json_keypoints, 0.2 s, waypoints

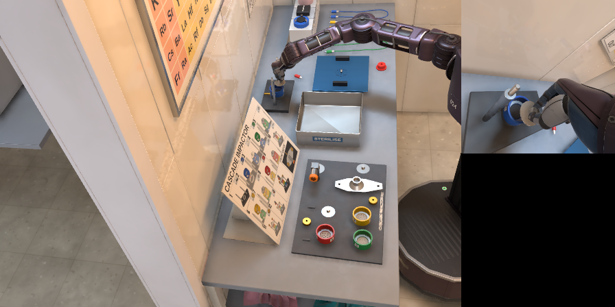R 523 -572 843, 0 1 -100, 26 -97 -1, 1, tips 13 30 104, 13 48 105, 5 38 53, -8 36 47, -18 35 43. Base. Camera 1004 934 2142, -10 -68 -73, -94 30 -15
{"arm": {"points": [523.0, -572.3, 963.4, 519.9, -561.5, 843.4, 525.3, -581.6, 843.3], "thumb": [13.4, 29.7, 103.9], "index": [13.3, 48.4, 105.0], "middle": [5.4, 37.8, 53.1], "ring": [-8.2, 36.2, 47.3], "little": [-18.3, 34.8, 43.0]}, "base": [0.0, 0.0, 0.000]}

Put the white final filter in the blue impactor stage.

{"arm": {"points": [530.5, -575.5, 957.0, 528.7, -565.8, 837.0, 532.5, -585.4, 837.0], "thumb": [15.1, 41.7, 100.3], "index": [15.8, 35.2, 99.7], "middle": [5.3, 37.8, 53.0], "ring": [-8.3, 36.0, 47.1], "little": [-17.6, 33.7, 44.1]}}
